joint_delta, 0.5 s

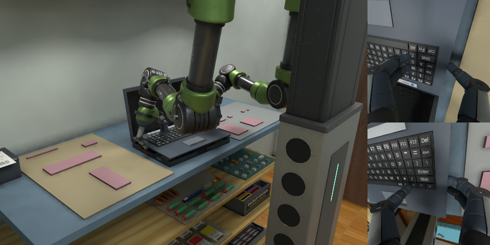R joints 21 -3 98 57 -106 85, 430 -213 908, 2 30 -95, -8 -95 -30, 70, tips 0 -44 146, 12 44 146, -12 44 146. L joints -25 7 92 -22 -106 -75, 472 45 905, -2 -29 -96, 7 95 -30, 71, tips 0 45 144, 12 -43 145, -12 -43 145. Torso joints 748. Base. Camera -419 865 1441, 63 -69 -36, -74 -68 2

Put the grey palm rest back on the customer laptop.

R492500487504513494485t500500500i500480498m500481498 L501503487509513504485t500478497i500500500m500501500 B500500500
